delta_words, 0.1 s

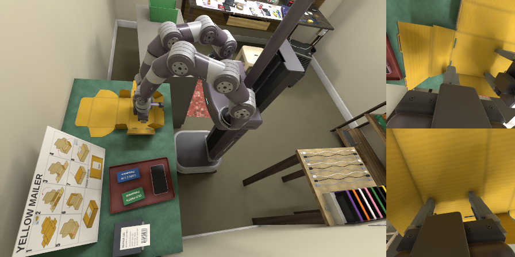R -119 931 656, 0 100 0, -99 0 -13, 85. L -94 849 503, -1 100 0, -11 0 99, 0. Base. Camera 946, 18 85 49, 98 -21 0

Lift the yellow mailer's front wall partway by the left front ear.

R right 1 down 10 away 1 tipaway 0 open 1 L left 48 up 8 near 8 tipleft 4 B500500500
